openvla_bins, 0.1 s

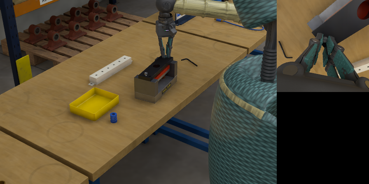R 122 -180 2081, 3 86 51, -99 9 -10, 12. Base. Camera 1051, -3 -86 -51

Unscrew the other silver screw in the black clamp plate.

126 129 127 127 93 108 18 128 128 128
